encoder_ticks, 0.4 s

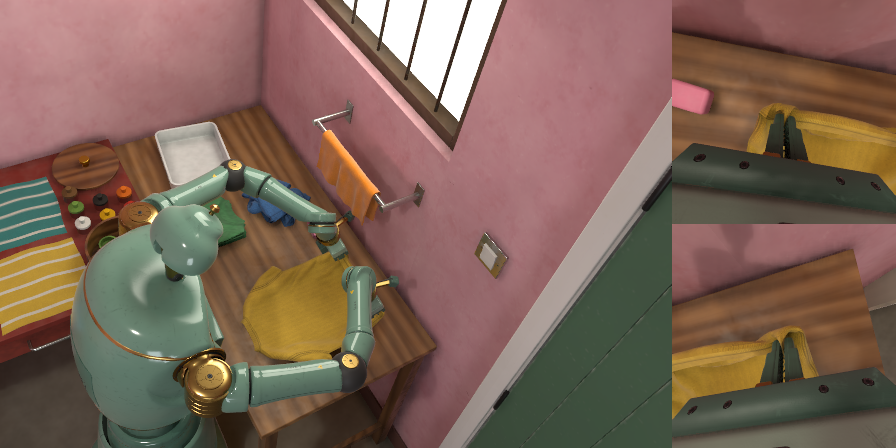R joints 100 21 -96 80 -138 84 40, 655 -94 80, 39 0 -92, 0 -100 0, 4. L joints 98 25 -94 83 -140 85 37, 655 118 80, 40 0 -92, -2 -100 0, 4. Torso joints 220. Base. Camera -74 -835 1672, 37 52 -77, 88 -46 12
3181,2286,955,2963,480,3009,2507,4,3164,2333,981,2992,460,3016,2472,4,220,0,0,2048

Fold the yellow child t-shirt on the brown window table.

3175,2264,960,2905,502,3000,2471,6,3160,2309,984,2930,484,3009,2432,6,220,0,0,2048
